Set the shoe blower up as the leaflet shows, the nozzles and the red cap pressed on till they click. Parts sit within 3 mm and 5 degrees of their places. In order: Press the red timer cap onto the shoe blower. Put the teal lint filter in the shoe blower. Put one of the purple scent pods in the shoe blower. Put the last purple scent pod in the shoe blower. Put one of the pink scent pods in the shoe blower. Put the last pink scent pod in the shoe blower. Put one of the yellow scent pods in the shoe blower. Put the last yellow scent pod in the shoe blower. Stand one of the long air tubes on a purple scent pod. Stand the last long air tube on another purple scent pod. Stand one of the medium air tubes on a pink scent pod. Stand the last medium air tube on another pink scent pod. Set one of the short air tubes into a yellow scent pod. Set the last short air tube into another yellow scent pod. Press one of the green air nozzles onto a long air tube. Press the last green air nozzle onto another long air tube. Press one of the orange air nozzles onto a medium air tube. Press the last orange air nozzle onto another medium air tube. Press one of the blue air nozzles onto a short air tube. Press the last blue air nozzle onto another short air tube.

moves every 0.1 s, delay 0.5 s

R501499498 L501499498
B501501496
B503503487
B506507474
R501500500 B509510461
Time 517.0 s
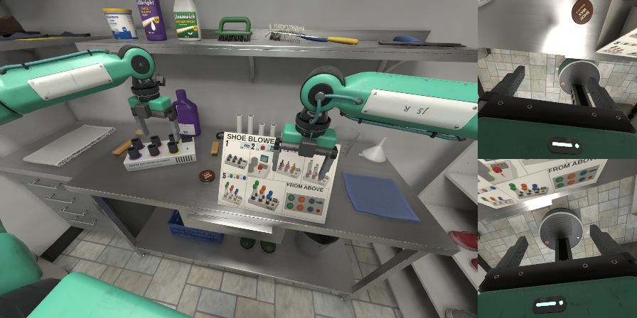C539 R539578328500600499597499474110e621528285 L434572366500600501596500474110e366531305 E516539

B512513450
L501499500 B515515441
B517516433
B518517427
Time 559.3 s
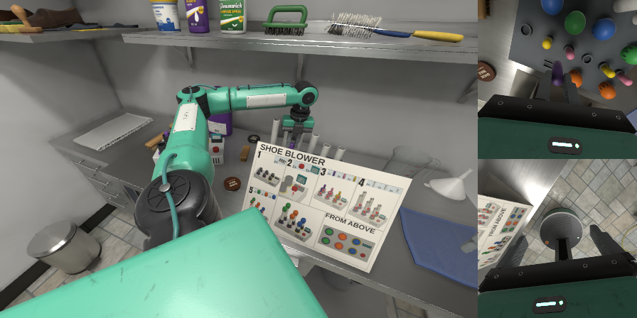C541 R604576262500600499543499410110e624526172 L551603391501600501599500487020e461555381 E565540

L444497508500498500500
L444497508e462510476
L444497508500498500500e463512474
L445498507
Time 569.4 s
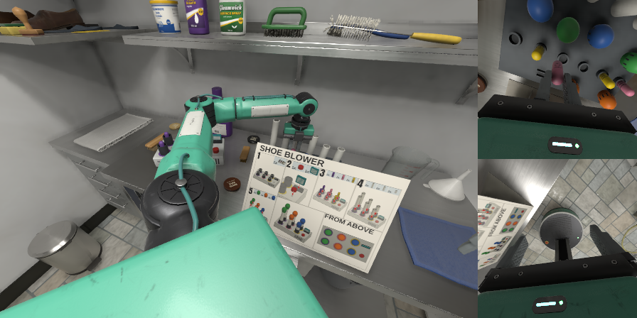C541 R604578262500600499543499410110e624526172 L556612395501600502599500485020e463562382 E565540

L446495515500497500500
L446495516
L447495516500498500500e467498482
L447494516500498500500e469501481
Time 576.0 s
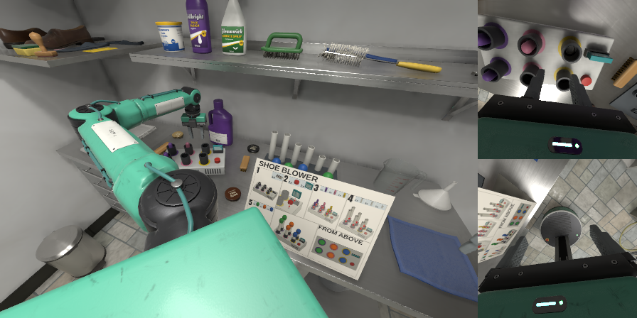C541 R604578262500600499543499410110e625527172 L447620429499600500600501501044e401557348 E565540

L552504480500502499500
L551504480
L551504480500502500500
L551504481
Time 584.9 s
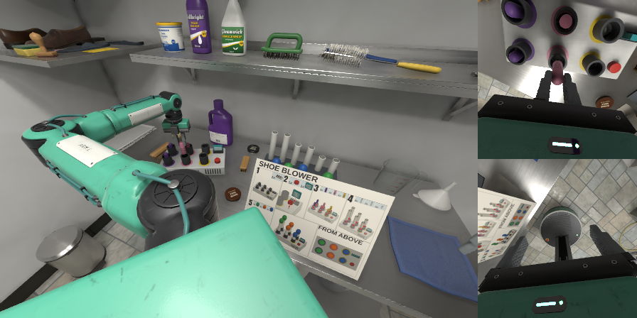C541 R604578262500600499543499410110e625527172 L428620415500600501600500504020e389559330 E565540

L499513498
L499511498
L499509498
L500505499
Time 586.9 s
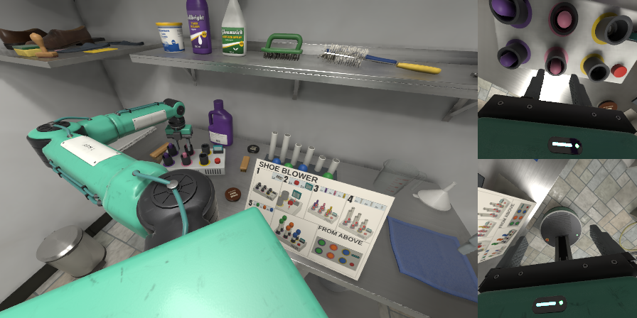C541 R604578262500600499543499410110e625527172 L430625414499600501600501503044e390560331 E565540

L555509490500502500500e522504529
L554509491500503500500e524502530
L555509491500503499500e527501531
L555510491500503499500e530501531
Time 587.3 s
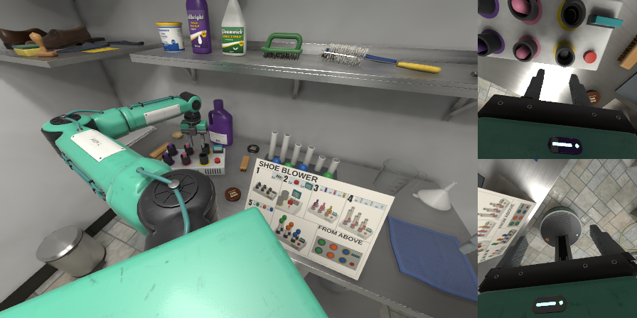C541 R604578262500600499543499410110e625527172 L451620412498600501600502499044e393559337 E565540

L554510490e533500531
L554509491500502499500e536500530
L554509491500503499500e538500529
L554509491500503500500e542501528
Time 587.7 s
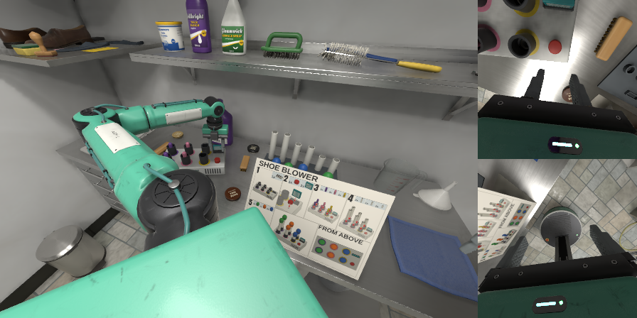C541 R604577262500600499543499410110e625527172 L475624409499600501600501495044e402559349 E565540

L554509491500503500500
L554509491
L555509491500502499500
L554509491501503499500
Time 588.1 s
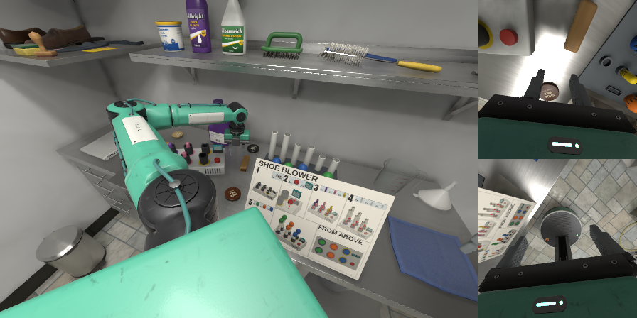C541 R604577262500600499543499410110e625526172 L499628406499600501600501492044e415559361 E565540

L552509491501503499500e550501517
L545507492500503499500e545498514
L535505494500503499500e536500508
L521503496
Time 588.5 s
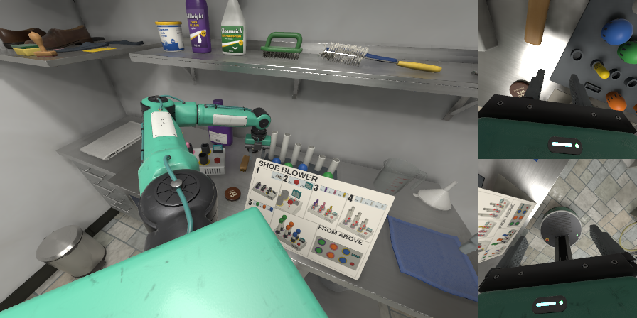C541 R604577262500600499543499410110e624526172 L522633403499600501599501488044e434560373 E565540

L509501497
hold
hold
hold
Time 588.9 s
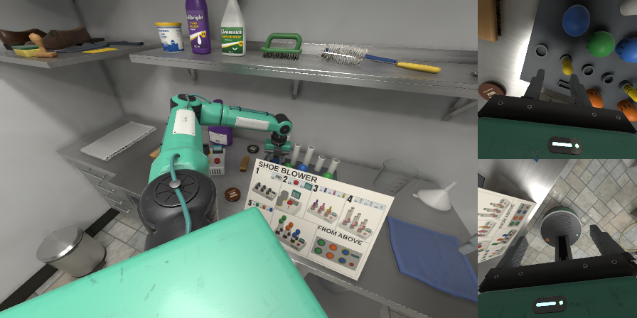C541 R604578262500600499543499410110e624526172 L543638400500600501599500484044e453561380 E565540

L499509498
L498519498
L498522498
L499518498
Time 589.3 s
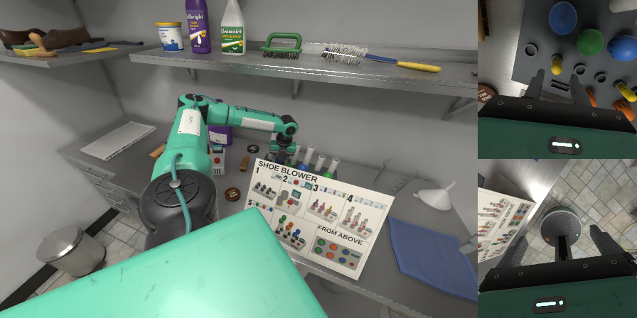C541 R604578262500600499543499410110e624526172 L547638399500600501599500483044e459561381 E565540

L499510498
hold
hold
hold
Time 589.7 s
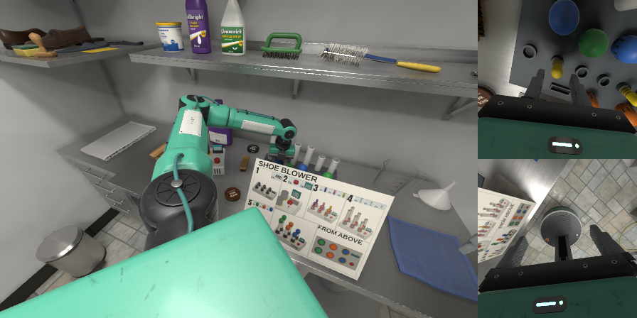C541 R604578262500600499543499410110e624527172 L547644399500600501599500483044e459562381 E565540

L499499499500500500460
L499499499500500500460
L499499499501500500462
hold
L500498498500500500500
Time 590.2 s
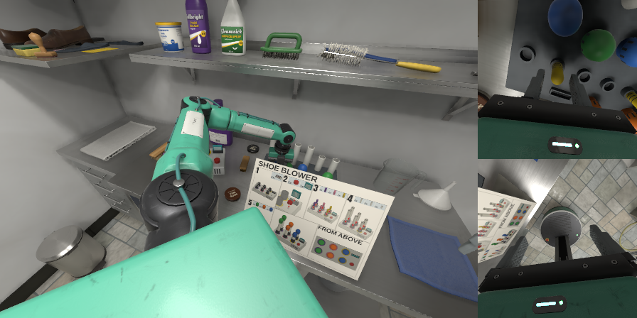C541 R604578262500600499543499410110e624527172 L547648399500600501598500483044e460563381 E565540

hold
L500490499
L499474499
L494461501
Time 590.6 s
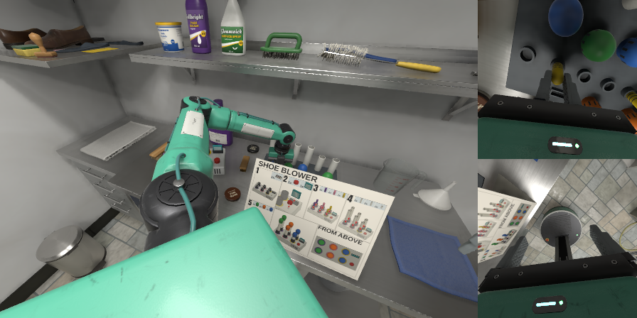C541 R604578262500600499543499410110e624527172 L547648399500600501598500483021e460563381 E565540

L486454504500498500500
L474458509500497500500
L461468514500497500500
L453480517500498501500
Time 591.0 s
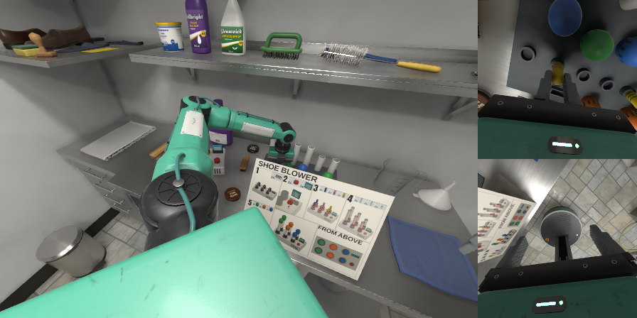C541 R604578262500600499543499410110e624527172 L547645399500600501598500483020e460563381 E565540

L450487518500498501500
L450491519500497500500
L449493519500497500500
L448494519500497500500
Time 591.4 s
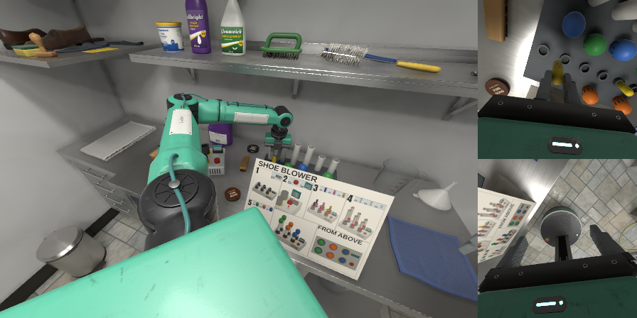C541 R604578262500600499543499410110e624527172 L536627403501600502599500486020e447560378 E565540

Re500500502 L448494519500497501500e471504484
L448495519500497501500
L449495519501497500500
L449495519501497500500
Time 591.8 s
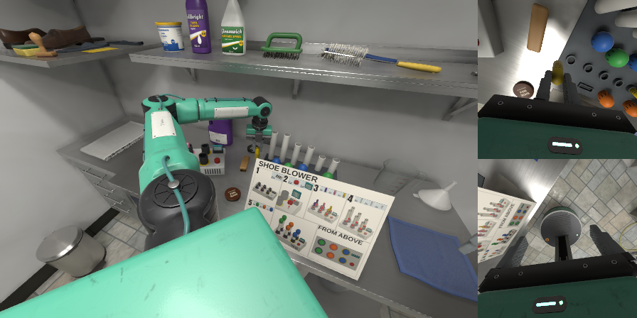C541 R604578262500600499543499410110e624527172 L518623410500600501599500489020e435560373 E565540

L449494519500497500500
L449495519500497501500
L449496519501497501500e486502488
L449496519501497500500e489504491
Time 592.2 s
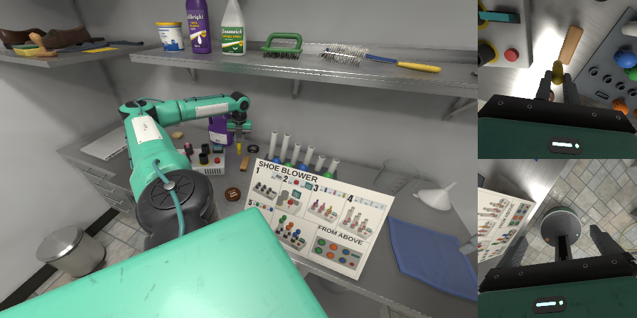C541 R604578262500600499543499410110e625527172 L496622419500600501600500494020e421561366 E565540

L451497518500498500500e492503493
L457497515500497500500e494502494
L466498512501497501500
L478499507501498501500
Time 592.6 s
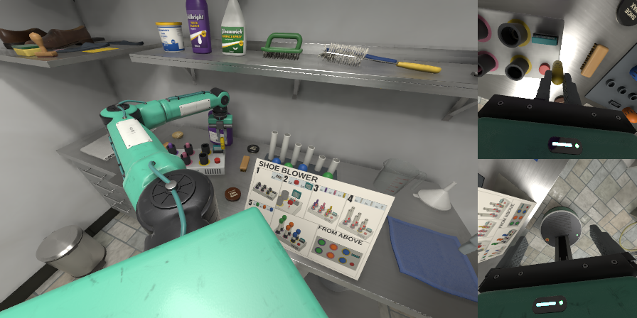C541 R604578262500600499543499410110e625527172 L474620428500600501600500498020e412561359 E565540

L491499502
hold
hold
hold
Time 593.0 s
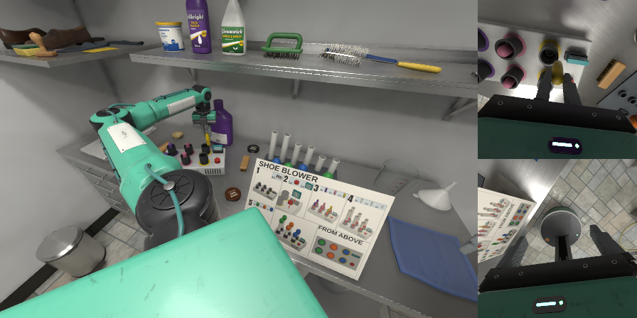C541 R604578262500600499543499410110e625527172 L454620435500600501600500502020e408562355 E565540

L500509498
L499520499499499500500
L499525499
L500523499
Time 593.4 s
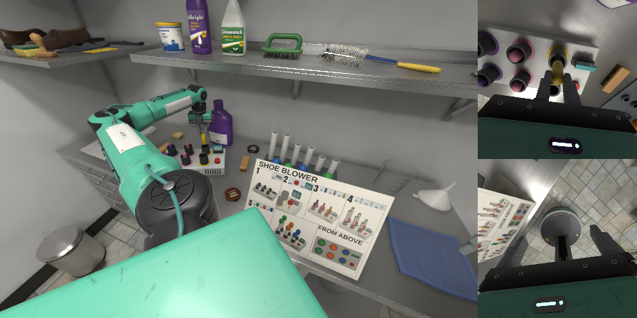C541 R604578262500600499543499410110e625527172 L451620437499600501600501503020e407562354 E565540

L500518498
L499513498
L499510498
L499509498
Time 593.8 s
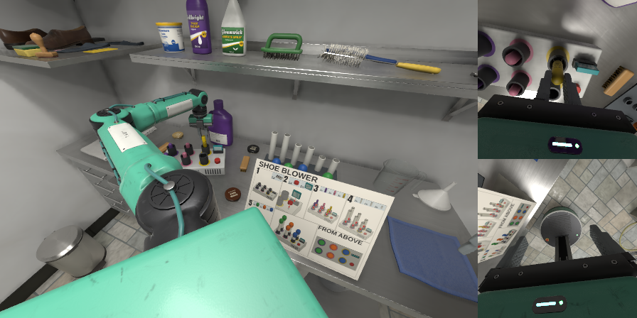C541 R604578262500600499543499410110e625527172 L451627437499600500600501504020e408562355 E565540

L499505499
hold
hold
L500499498500500501514
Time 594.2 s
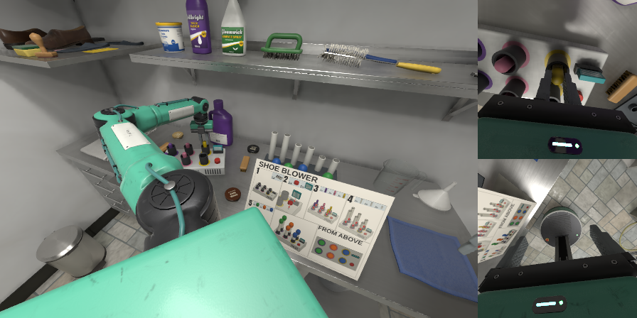C541 R604578262500600499543499410110e625527172 L451634437499600500600501504020e408562355 E565540

hold
hold
L499498499
L499489499
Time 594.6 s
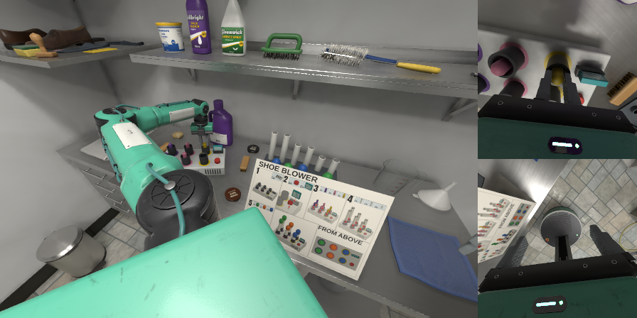C541 R604578262500600499543499410110e625527172 L451636437499600500600501504020e409562356 E565540

L500474499e499502499
L507464496500501499510
L518462491500502499500
L532470485500502500500
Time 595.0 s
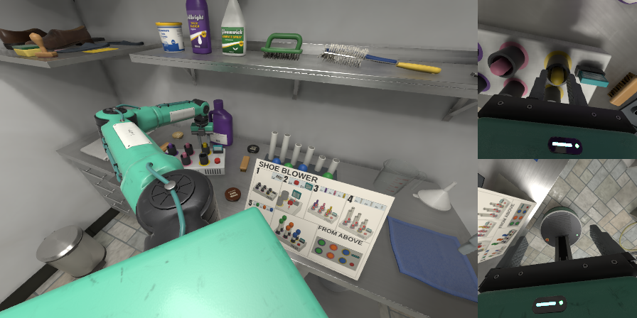C541 R604578262500600499543499410110e625527172 L451636436498600500600502504034e409562356 E565540

L544483481500502500500
L549495478500502500500
L551502478500502500500e515500513
L550505478500502500500e517501514
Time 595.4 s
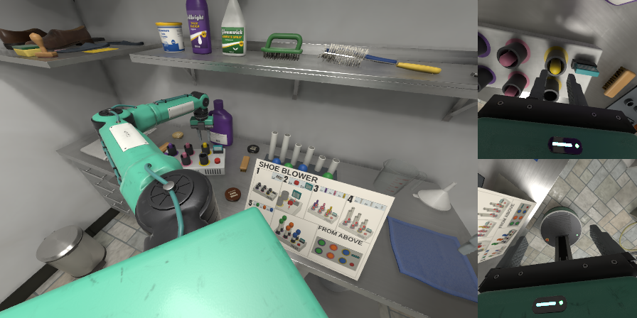C541 R604578262500600499543499410110e625527172 L453625436499600500600501503044e408563355 E565540

L551506478500502499500e520500516
L550507477500502499500e522499516
L550507477500502500500e525499518
L551506478500502500500
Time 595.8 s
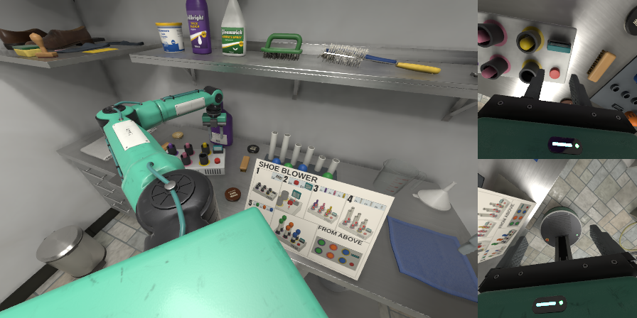C541 R604578262500600499543499410110e625527172 L471619428499600501600501500044e410561357 E565540

L550507478500502499500
L550508478500502499500
L549507478500502500500
L550507478500502500500
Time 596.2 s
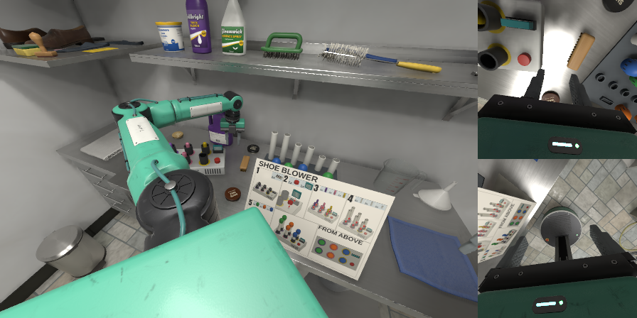C541 R604578262500600499543499410110e625527172 L493622420499600501600501497044e418561363 E565540

L550507478500502499500
L550507478500502499500
L550507478500502500500e545499514
L550507478500502500500e547498513
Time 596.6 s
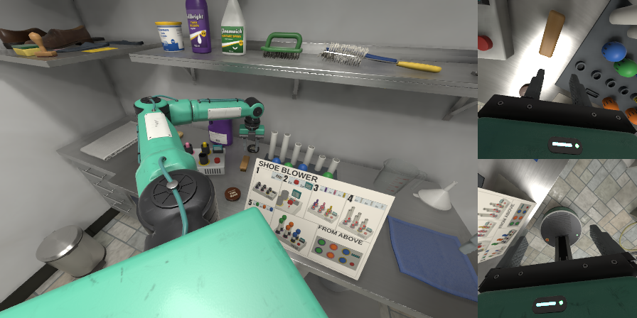C541 R604578262500600499543499410110e624526172 L515626411499600501600501495044e430560371 E565540

L550506478500502499500e548500509
L550506478500502499500e549502507
L550507478500503499500e552501505
L550507479
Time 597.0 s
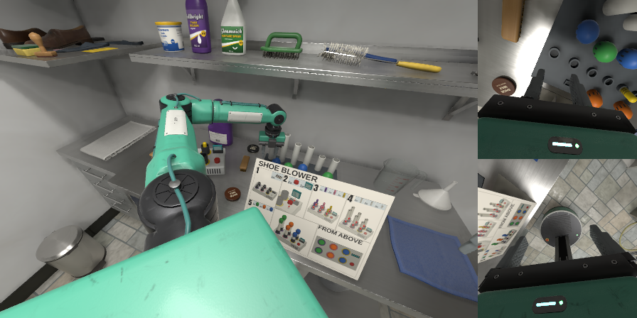C541 R604578262500600499543499410110e624526172 L537629402499600501600501492044e446560378 E565540

L550506478501502500500
L549507478501502500500
L547506479500502499500
L541505482500502499500
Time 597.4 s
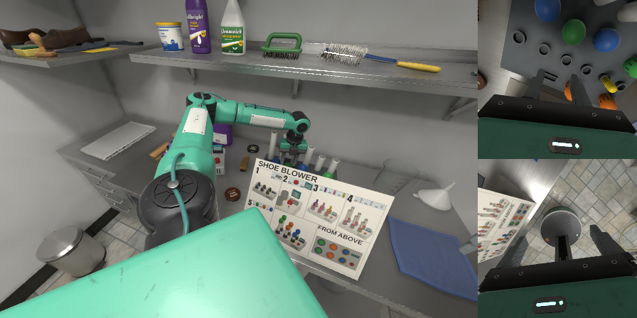C541 R604578262500600499543499410110e624526172 L559633394500600501599501489044e466560382 E565540

L531504486500502499500
L520502491501502499500
L508500495
hold
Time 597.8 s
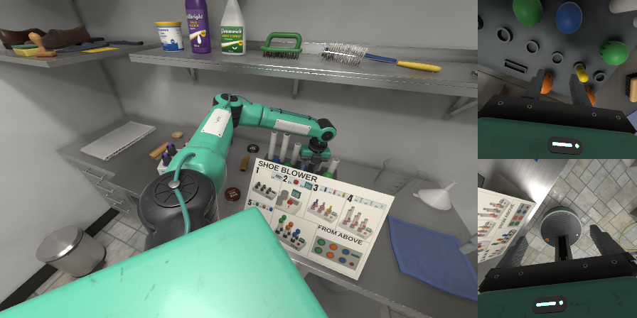C541 R604578262500600499543499410110e624526172 L581636385499600501599501485044e487561382 E565540

L499498499500500500500
hold
hold
L500509499
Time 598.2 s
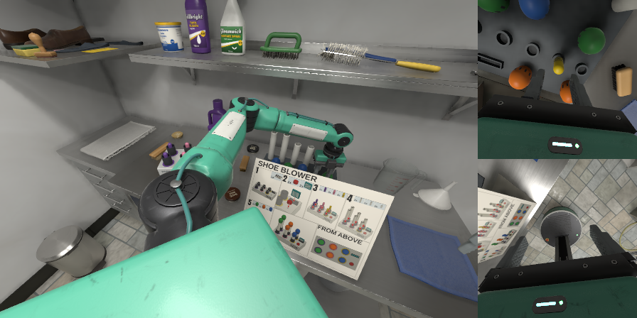C541 R603578262500600499543499410110e624526172 L593638380500600502598500483044e501563379 E565540

L500520499e508507497
L500523499e508508497
L500517499e505507498
L498510498e503506499
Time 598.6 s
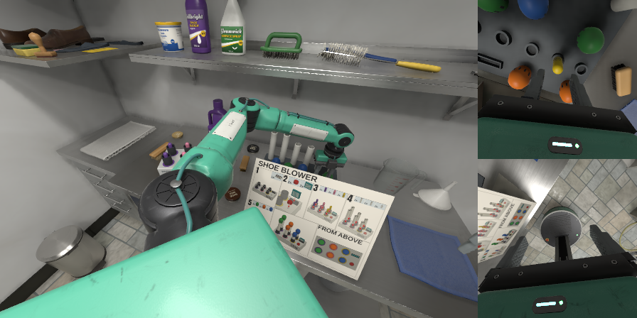C541 R603577262500600499543499410110e624526172 L593638381500600501598500483044e502563379 E565540

hold
hold
hold
L500499499500500500460
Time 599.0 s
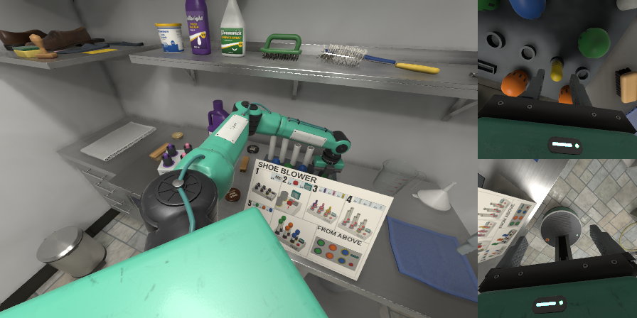C541 R603578262500600499543499410110e624526172 L593647381500600501598500483044e503566378 E565540

L500499499500500500460
L500499499500500500464
hold
L499496499
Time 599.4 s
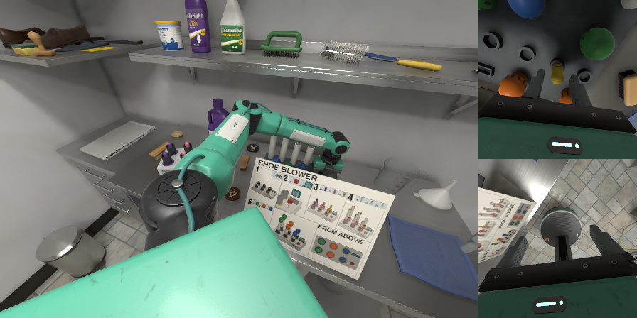C541 R603577262500600499543499410110e624526172 L593647381500600501598500483044e503566378 E565540

L499483499
L498467499
L493455500500499500500
L485451502500498500500
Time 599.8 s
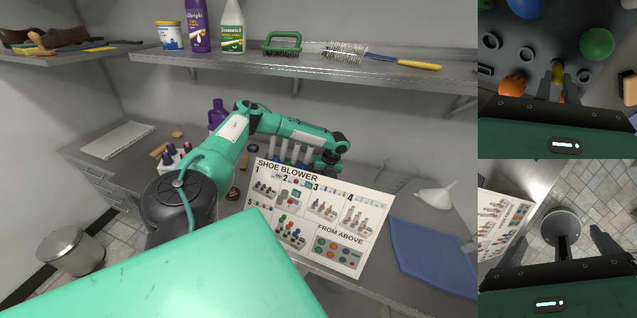C541 R603577262500600499543499410110e624526172 L593647381500600501598500483021e503566378 E565540

L472458505500498500500e473484505
L460469509500498500500e464486506
L451481511
L448488512499498501500
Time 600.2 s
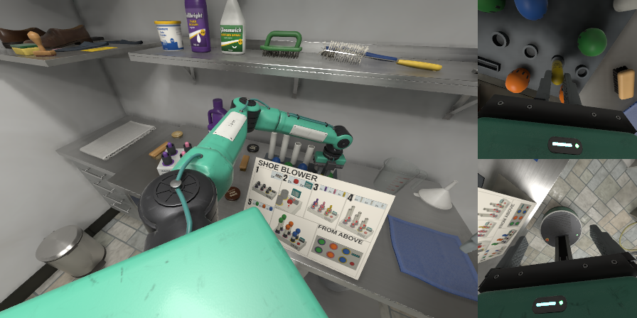C541 R603577262500600499543499410110e623526172 L592638381500600501599500483020e502563379 E565540

L447493512499498501500
L447497512500498500500
L448498511500498500500e453501496
L448498511500498501500
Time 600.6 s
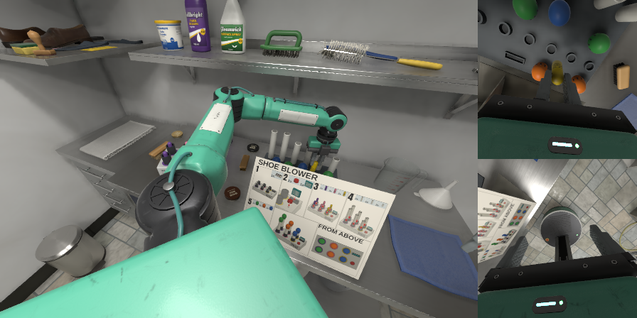C541 R603575262500600499543499410110e623525172 L576620385501600502599499486020e483555382 E565540

L447498512500498501500
L447499512500498500500
L447497512500498500500
L447497512500498500500
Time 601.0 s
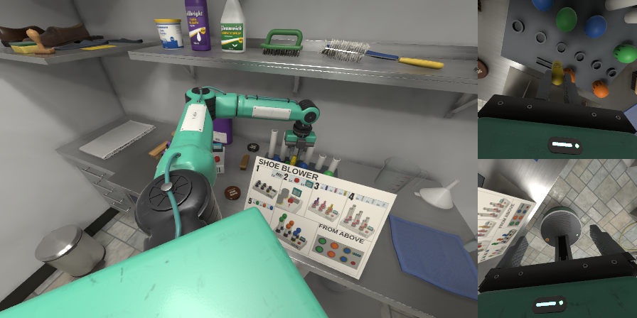C541 R604575262500600499543499410110e624525172 L557619390501600501599499488020e467556382 E565540

L447497512500498501500
L447498512500497501500
L448498512e463507478
L447498512500498500500e464507477
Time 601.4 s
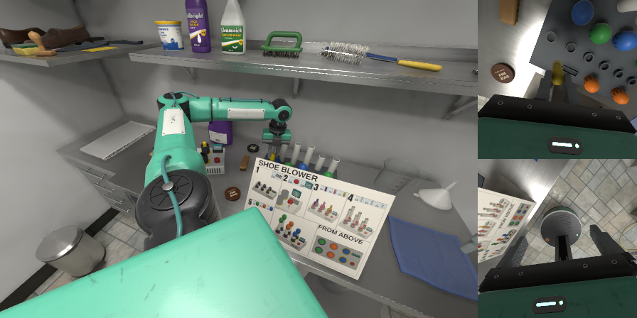C541 R604577262500600499543499410110e624526172 L534620395501600501600499492020e445559377 E565540

L447497512500498500500e467508476
L447497512501498500500
L448498512501498500500
L448498512500498501500
